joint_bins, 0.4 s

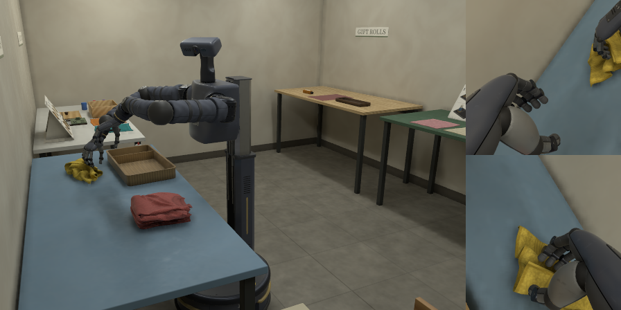R joints 84 63 -104 97 83 -34 2, 565 -286 73, 0 0 -100, 83 56 0, 38, tips 15 21 124, 21 73 125, 4 73 125, -12 74 121, -28 76 109. L joints 97 25 -94 110 58 -65 65, 527 -30 232, 8 -5 -100, -87 48 -10, 50, tips 15 -14 124, 21 -79 126, 4 -79 125, -13 -80 121, -28 -82 109. Torso joints 693. Base. Camera 747 1815 724, -39 -87 -30, -91 42 -1

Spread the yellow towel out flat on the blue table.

120 125 127 124 124 136 129 99 128 128 128 128 128 128 128 128 128 128 128 128 128 128 128 128 128 128 128 128 128 128 134 128 128 128 128 128 128 128 128 128 128 128 128 128 128 128 128 128 128 128
